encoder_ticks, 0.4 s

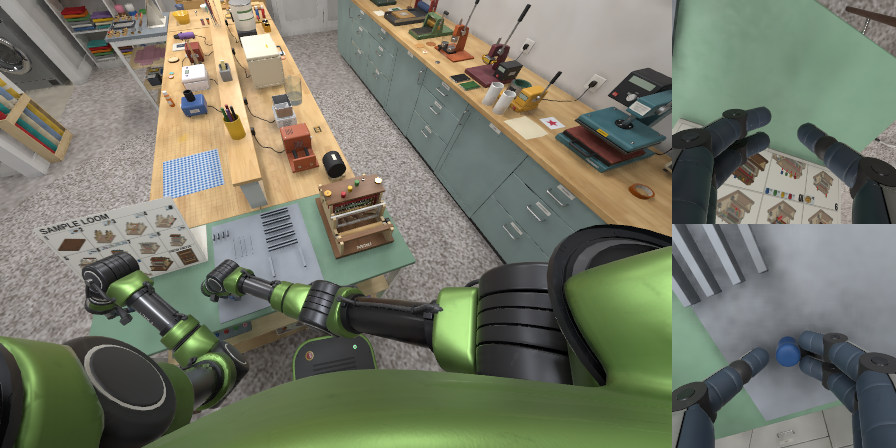R joints -60 35 42 22 -42 145, 376 348 30, 0 0 -100, -12 -99 0, 24, tips 0 -21 145, 12 20 147, -12 20 147. L joints 42 3 113 -41 -96 -108, 351 567 176, 10 14 -99, -53 84 6, 21, tips 0 20 145, 12 -19 147, -12 -19 147. Torso joints 768. Base. Camera 101 -8 899, 51 -9 -85, -17 -99 0
1365,2447,2529,2303,1574,3696,24,0,-21,145,12,20,147,-12,20,147,2524,2080,3334,1577,960,815,21,0,20,145,12,-19,147,-12,-19,147,768,0,0,2048

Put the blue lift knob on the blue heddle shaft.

1365,2447,2529,2303,1575,3696,9,0,-14,145,12,11,147,-12,11,147,2524,2080,3334,1577,960,815,22,0,20,145,12,-19,146,-12,-19,147,768,0,0,2048
